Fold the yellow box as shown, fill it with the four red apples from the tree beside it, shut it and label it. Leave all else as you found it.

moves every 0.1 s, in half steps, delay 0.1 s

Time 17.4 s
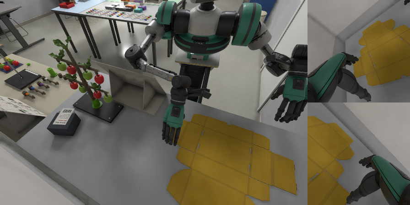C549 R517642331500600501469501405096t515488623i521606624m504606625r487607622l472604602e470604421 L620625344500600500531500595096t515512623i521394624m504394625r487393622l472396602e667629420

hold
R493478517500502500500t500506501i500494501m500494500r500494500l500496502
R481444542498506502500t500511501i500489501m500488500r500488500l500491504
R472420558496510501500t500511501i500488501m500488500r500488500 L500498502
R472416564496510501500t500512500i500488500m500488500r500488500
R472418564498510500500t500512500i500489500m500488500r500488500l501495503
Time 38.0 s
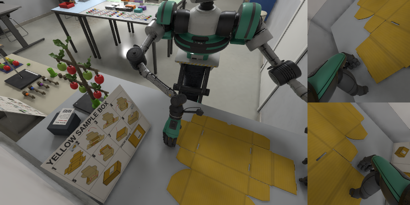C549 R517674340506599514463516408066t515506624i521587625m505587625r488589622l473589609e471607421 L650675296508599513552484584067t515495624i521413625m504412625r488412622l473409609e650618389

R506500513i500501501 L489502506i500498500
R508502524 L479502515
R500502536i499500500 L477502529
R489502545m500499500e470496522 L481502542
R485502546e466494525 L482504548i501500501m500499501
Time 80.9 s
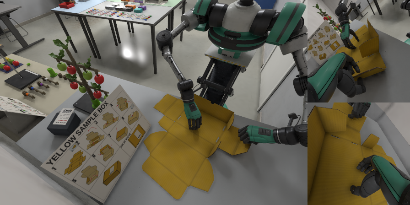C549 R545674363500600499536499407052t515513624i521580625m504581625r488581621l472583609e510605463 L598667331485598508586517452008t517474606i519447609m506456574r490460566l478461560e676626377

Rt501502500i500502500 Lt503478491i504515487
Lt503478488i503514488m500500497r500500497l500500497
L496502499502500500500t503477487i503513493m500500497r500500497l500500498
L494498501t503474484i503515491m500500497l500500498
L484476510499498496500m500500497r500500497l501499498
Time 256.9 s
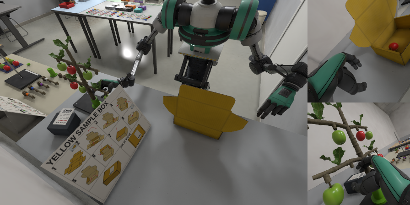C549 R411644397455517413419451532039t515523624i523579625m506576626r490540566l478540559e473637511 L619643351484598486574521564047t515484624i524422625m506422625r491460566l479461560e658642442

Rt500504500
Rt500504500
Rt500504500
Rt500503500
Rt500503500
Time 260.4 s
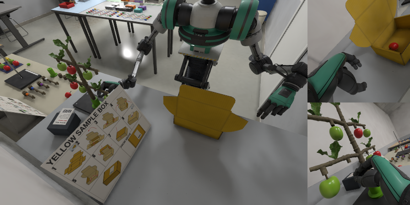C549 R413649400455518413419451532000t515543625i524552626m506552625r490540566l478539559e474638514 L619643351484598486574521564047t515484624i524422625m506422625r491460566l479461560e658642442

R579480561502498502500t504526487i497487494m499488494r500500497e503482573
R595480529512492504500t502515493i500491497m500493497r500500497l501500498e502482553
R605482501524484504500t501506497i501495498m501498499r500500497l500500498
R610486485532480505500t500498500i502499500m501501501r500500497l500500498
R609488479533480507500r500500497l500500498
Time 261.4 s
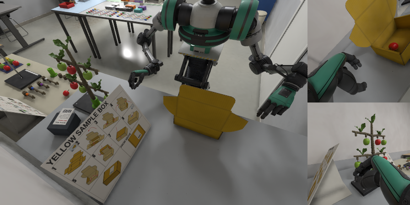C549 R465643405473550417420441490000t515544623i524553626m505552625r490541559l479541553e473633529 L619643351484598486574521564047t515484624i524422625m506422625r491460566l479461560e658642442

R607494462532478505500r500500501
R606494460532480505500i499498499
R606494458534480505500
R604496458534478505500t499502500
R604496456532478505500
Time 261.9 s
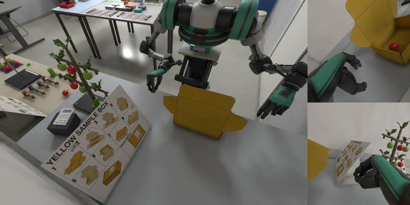C549 R494642395485572432428445458000t515544623i524553625m505552625r490541560l478540554e479642512 L619643351484598486574521564047t515484624i524422625m506422625r491460566l479461560e658642442

R605498454532478505500e542512399
R603500452534478505500t500503499m501499499e551506397
R603502452534480505500e578510407
R603504450532480505500e587502411
R602506447532480505500
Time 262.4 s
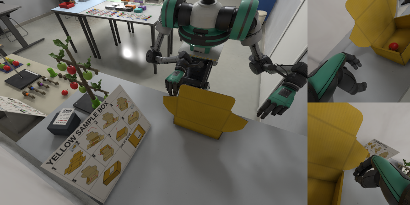C549 R525643382492590457443460428000t515545623i524553625m506552625r490541560l478540554e499646480 L619643351484598486574521564047t515484624i524422625m506422625r491460566l479461560e658642442

R600508445532480505500
R596512442532480505500e582468420
R590524441530480505500e591468438
R567552446520486503500e566478464
R541578456t500502499m499499500e533488483
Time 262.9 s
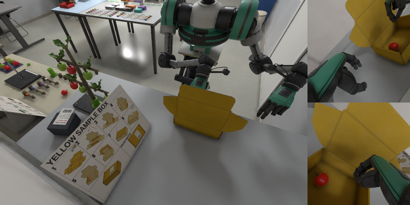C549 R549647369493598481458480412000t515545623i524553625m506552625r490541560l478540554e516639463 L619643351484598486574521564047t515484624i524422625m506422625r491460566l479461560e658642442

R521586471e509498497
R509578481498500500500e500502502
R504570490e497504506
R503560496e495506507
R500536500
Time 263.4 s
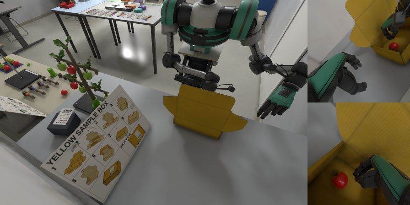C549 R556667361492599485460483410000t515545623i524553625m505552625r490541560l478540554e521638461 L619643351484598486574521564047t515484624i524422625m506422625r491460566l479461560e658642442

Rm501499499
R498500500
hold
R500492500m500499500
R495454503t499493501i500506501m500507501r500500502l501500502
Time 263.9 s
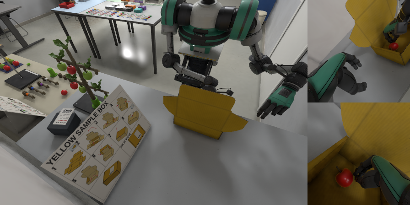C549 R556672361493598484460483410000t515544623i524553625m506552625r490541560l478540554e521638461 L619643351484598486574521564047t515484624i524422625m506422625r491460566l479461560e658642442

R493412507t499477502i501516501m500521502r500500503l500500502e503496496
R487394520t499467501i501527501m500525501r500500504e502498498
R478400535498502500500t500472500i499521500m500523500l500500502e491504505
R450424547490506498500t500484499i499515499m500514499r500500502e460516520
R424450555482512497500t501495500r500500502l500500502e431524538
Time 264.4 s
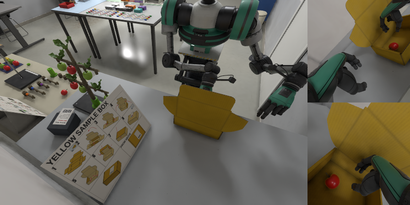C549 R553651365493598483460482410045t514516625i524576627m506576626r490541564l478540557e520638461 L619643351484598486574521564047t515484624i524422625m506422625r491460566l479461560e658642442

R410466557478516497500m500502499e432532558
R406472556476518496500r500499501e444532570
R404474554476518496500i500501500
R405472552474518496500l501499501
R401472549474518496500e432508572
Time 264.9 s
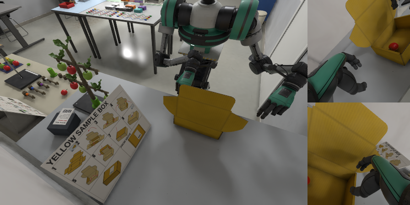C549 R528639381492592462446464424057t515511625i524583626m506583625r490540566l478540559e501647481 L619643351484598486574521564047t515484624i524422625m506422625r491460566l479461560e658642442

R399474547474518498500e430500574
R399474547474516498500
R401472547474516496500
R402472545474518496500
R402474543474518496500
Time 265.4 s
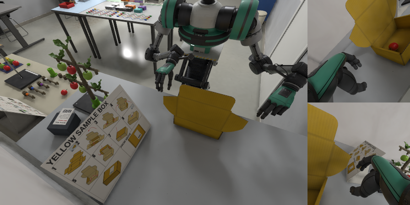C549 R504632392489582444436451441057t515511625i524583626m506583625r490540566l479539559e487646498 L619643351484598486574521564047t515484624i524422625m506422625r491460566l479461560e658642442

R400474541476518496500
R399474539476518498500
R399474535474518498500
R399474535472518496500
R399474539474518496500e494478566
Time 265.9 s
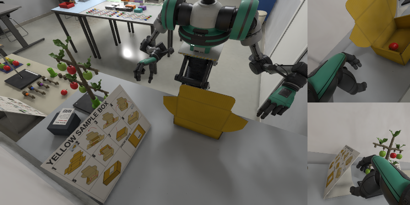C549 R477624402481568429426443465057t515511625i524583626m506583625r490540566l479539559e478640520 L619643351484598486574521564047t515484624i524422625m506422625r491460566l479461560e658642442

R400476543474518498500e502482563
R402476543474518498500e510486554
R401476539474518496500e514494539
R399476535474518496500e518502525
R398478532474518498500
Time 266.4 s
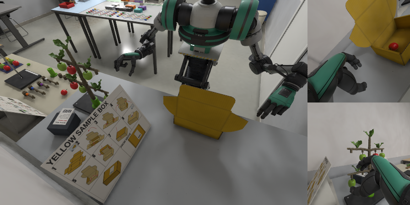C549 R450617412472550418420440491057t515511625i524583626m506583625r490540566l479539559e478635535 L619643351484598486574521564047t515484624i524422625m506422625r491460566l479461560e658642442

R398478530474520498500
R398478530474520496500
R398480528474518496500
R405482523476516496500e511522471
R439488515484510497500e510518475
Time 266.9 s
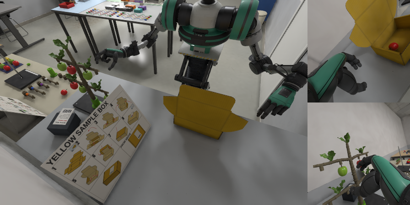C549 R422610421459531414419444518057t515511625i524583626m506583625r490540566l479539559e482638535 L619643351484598486574521564047t515484624i524422625m506422625r491460566l479461560e658642442

Re506508489
hold
hold
hold
hold
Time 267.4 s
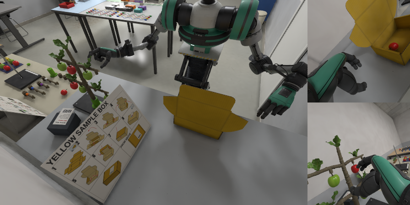C549 R414608423456525414419447526057t515511625i524583626m506583625r490540566l479539559e483640532 L619643351484598486574521564047t515484624i524422625m506422625r491460566l479461560e658642442

R466492509494504499500t500499500i500501500m500502500
R432484520488508498500
R419482524488510498500
R423486516488508498500
R436496482
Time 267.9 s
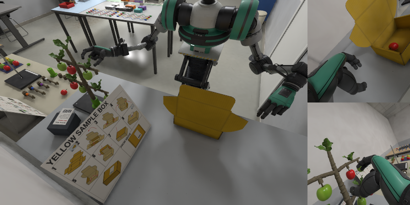C549 R402605426452520414420449533059t515510625i524584626m506584625r490540566l479539559e481639530 L619643351484598486574521564047t515484624i524422625m506422625r491460566l479461560e658642442

R453508450
R477508456500502500500
hold
R502500498
hold
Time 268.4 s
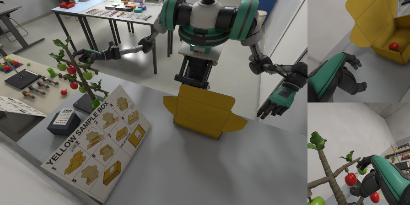C549 R391606419450517415421451536059t515510625i524584626m506585625r490540566l479539559e476639520 L619643351484598486574521564047t515484624i524422625m506422625r491460566l479461560e658642442

hold
hold
hold
R500500500
hold
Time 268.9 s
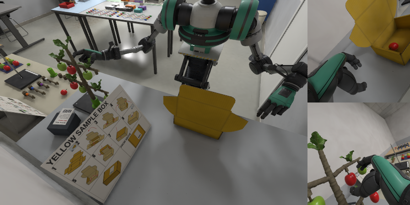C549 R392606419450518415421451536059t515510625i524584626m506585625r490540566l479539559e476639520 L619643351484598486574521564047t515484624i524422625m506422625r491460566l479461560e658642442

hold
hold
hold
R490502488
R482504475
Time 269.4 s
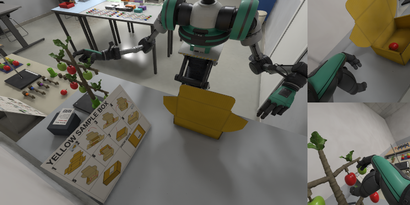C549 R391606419450518415421451536059t515510625i524584626m506585625r490540566l479539559e476639520 L619643351484598486574521564047t515484624i524422625m506422625r491460566l479461560e658642442

R481506469
R483506469
R483504469e500502462
R486504471
R493504483
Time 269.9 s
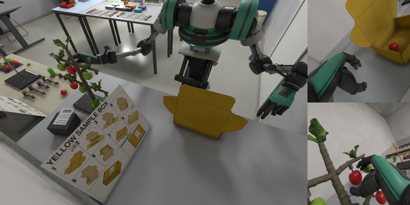C549 R386608411450517415421451536059t515510625i524584626m506585625r490540566l479539559e474638511 L619643351484598486574521564047t515484624i524422625m506422625r491460566l479461560e658642442

hold
hold
R500498502
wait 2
R500498500
R500498502
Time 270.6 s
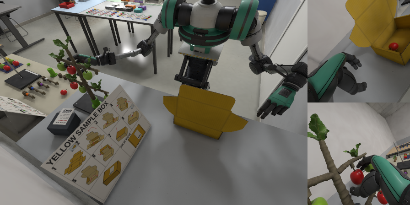C549 R385608410450518415421451536059t515510625i524584626m506585625r490540566l479539559e474638508 L619643351484598486574521564047t515484624i524422625m506422625r491460566l479461560e658642442

hold
hold
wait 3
Rt500504500i500495500m500495500
hold
Rt500504500i500495500m500495500
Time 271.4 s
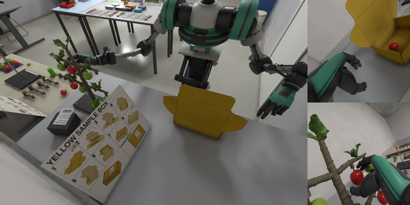C549 R385608410450518415421451536055t515512625i524581626m506582625r490540566l479539559e474638508 L619643351484598486574521564047t515484624i524422625m506422625r491460566l479461560e658642442

Rt500504500i500495500m500495500
Rt500504500i500495500m500495500
Ri500495500m500495500
Rt500504500i500499500m500495500
Rt500505499m500495500
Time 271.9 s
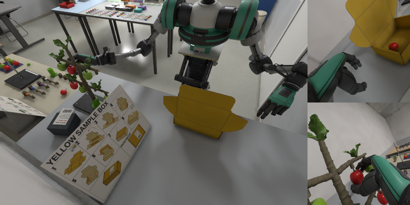C549 R385608410450517415421451536043t515517625i524576626m506575625r490540566l479539559e474638508 L619643351484598486574521564047t515484624i524422625m506422625r491460566l479461560e658642442

Rt500505500m501500500
Rt500501500i500498500m500499500
Rt501517496i499490498m500491497r500500499l500500499
Rt503533490i498481496m499483494r500500497l500500497
Rt504543482i497476493m499478491l501500497
Rr500500497
Rt504542482i498475493m500477491r500500497l501501498
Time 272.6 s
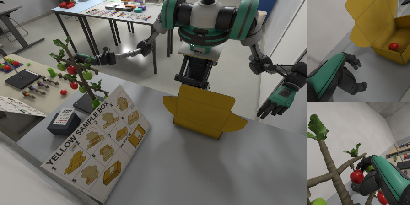C549 R385608410450518415421451536036t516522624i524574625m505573625r490540563l479539557e474638508 L619643351484598486574521564047t515484624i524422625m506422625r491460566l479461560e658642442

Ri498475493l501500498
Rr500500497l500500498
Rr500500497l500500498
R500498500500500502500
Rr500501497l500501498
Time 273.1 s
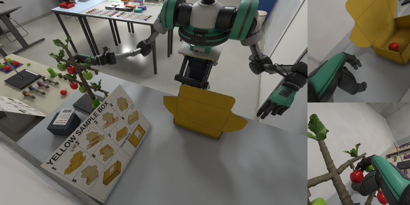C549 R385608410450518415421451536036t516522624i525574625m506572625r490540560l479539554e474638508 L619643351484598486574521564047t515484624i524422625m506422625r491460566l479461560e658642442

hold
hold
Rr500501499l500501499
R502504500
R502512500
R502522500r499501499
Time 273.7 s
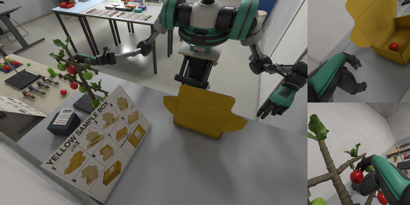C549 R385608410450517415421451536036t516523624i525574626m507572625r490541557l478541551e475639508 L619643351484598486574521564047t515484624i524422625m506422625r491460566l479461560e658642442

R500524500t503539485i496477494m499479492l500501499
R500518500t502532489i497482495m499482494r499501499
Rt502530490i497483496m499483495r500502499
hold
Rt503531490r500501500
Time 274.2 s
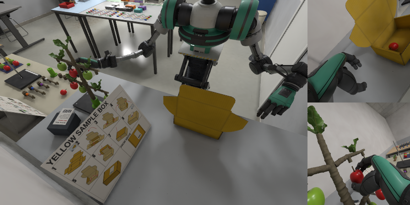C549 R385613410450517415421450536036t515522624i524574625m506572625r490543556l478542550e477640507 L619643351484598486574521564047t515484624i524422625m506422625r491460566l479461560e658642442

hold
hold
hold
R522492540
R549486577
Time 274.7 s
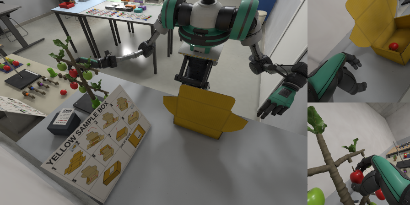C549 R386613410450517415421451536036t515521624i524573625m506572625r490543556l478542550e477641511 L619643351484598486574521564047t515484624i524422625m506422625r491460566l479461560e658642442

R568486580t503534488i498482495m500483493
R579490561t503538486i498480495m500481493
R593500529508494501500t504542483i497478494m499479492e537506563
R601508502516490503500t504543481i497477493m499478491e526498553
R606512484522486503500e511488546
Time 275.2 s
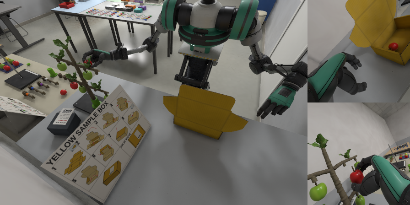C549 R404611425451519415421449534036t515521624i524573625m506572625r490543556l478542550e484642529 L619643352484598486574521564047t515484624i524422625m506422625r491460566l479461560e658642442

R605514478526484504500e500482540
R605516474526482504500e491480531
R606518472526482504500e486480522
R604520468528482502500e480482511
R603520466528480502500e478486499
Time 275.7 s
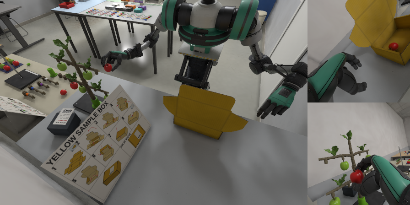C549 R433615420462536415420442511036t515522624i524573625m506572625r490543556l478542550e485638538 L619643351484598486574521564047t515484624i524422625m506422625r491460566l479461560e658642442

R601518465528480504500
R601520463526482504500
R600520459526482504500
R596520455528482502500
R598520457528482502500
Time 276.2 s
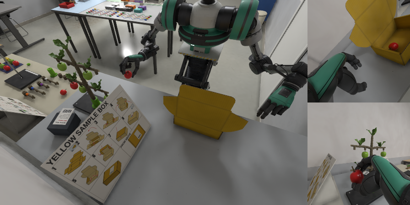C549 R463622409475558422423440480035t515522624i524573625m506572625r490543556l478542550e478638529 L619643351484598486574521564047t515484624i524422625m506422625r491460566l479461560e658642442

R602522459526482504500
R603522464526480504500
R601522463526480502500
R599522461526482502500
R600522457526482504500
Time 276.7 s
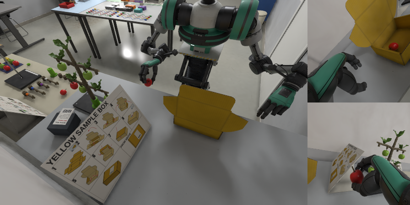C549 R490629398484575435430446454035t515522624i524573625m506572625r490543556l478542550e482644509 L619643351484598486574521564047t515484624i524422625m506422625r491460566l479461560e658642442

R600522455528482504500
R598522455528482502500
R597524453526482502500e569514422
R597524453526482504500t506543482e582514428
R599524453526482504500e574500427
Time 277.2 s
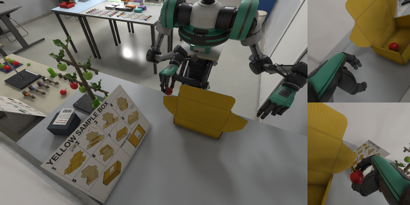C549 R514636387490587452440456433035t515522624i524573625m506572625r490543556l478542550e494647490 L619643351484598486574521564047t515484624i524422625m506422625r491460566l479461560e658642442

R597524451526482504500
R595524448526482502500
R593526448526484502500e539464419
R592526446526484504500e548460425
R584532443522484503500e568466444
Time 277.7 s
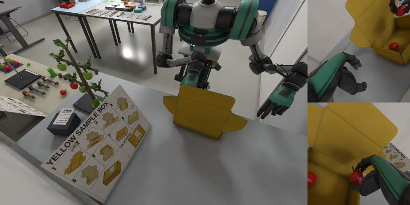C549 R540643374493596474453473416036t516522624i524573625m506571625r490543556l478542550e510643469 L619643351484598486574521564047t515484624i524422625m506422625r491460566l479461560e658642442

R565556450514490500500e555480470
R537582459504496499500e524492488
R517586472e504500499
R507576483e497502504
R504566490e497504506
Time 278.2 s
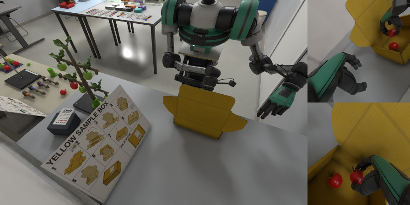C549 R555662362492599485461483410036t516521624i524573625m506571625r490543556l478542550e521638461 L619643351484598486574521564047t515484624i524422625m506422625r491460566l479461560e658642442

R503558496e495506505
R502534500t503540484i497478494m500480492e495504503
Rt502533489i497483496m500484494
R498504502i497482496
Rt503538486i497480495m499481493
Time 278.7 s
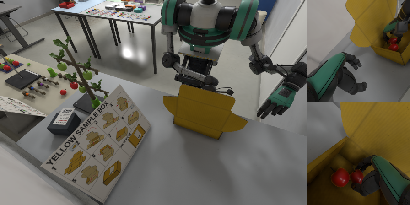C549 R556671361493598484460483410036t516521624i524573625m507572625r490543556l478542550e520638461 L619643351484598486574521564047t515484624i524422625m506422625r491460566l479461560e658642442

Rt504542483i497478494m499479492
Rt504543482i497477493m499478491
hold
hold
hold
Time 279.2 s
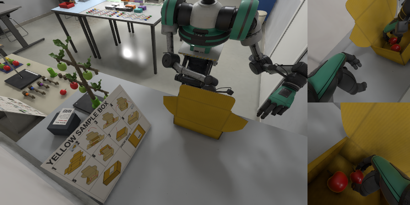C549 R556671361493598484460482410036t516521624i523573625m505571625r490543556l478542550e520638461 L619643351484598486574521564047t515484624i524422625m506422625r491460566l479461560e658642442

hold
hold
hold
hold
hold
